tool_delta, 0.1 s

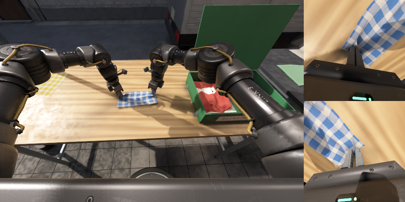R 13 551 504, -12 99 3, 47 3 88, 8. L -200 551 480, 12 99 4, 54 -3 -84, 2. Base. Head 0 52. Camera 1375, 0 79 61, 100 0 0

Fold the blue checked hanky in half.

R500507500500499500511 L500492500500500499515 B500500500
